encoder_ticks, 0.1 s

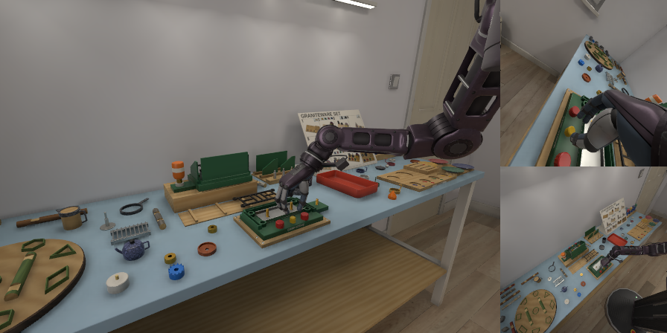R joints 3 30 -20 100 48 -59 -32, 412 -144 65, -1 0 -100, 65 76 0, 24, tips 13 21 104, 19 58 106, 5 58 105, -8 34 56, -18 33 50. Torso joints 801. Base. Camera 175 391 355, 55 -79 -29, -82 -57 -1
2083,2392,1821,3181,2595,1373,1683,24,13,21,104,19,58,106,5,58,105,-8,34,56,-18,33,50,801,0,0,2048

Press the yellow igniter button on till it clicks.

2083,2391,1820,3178,2595,1375,1681,24,13,21,104,19,59,106,5,58,105,-8,34,56,-18,33,51,801,0,0,2048
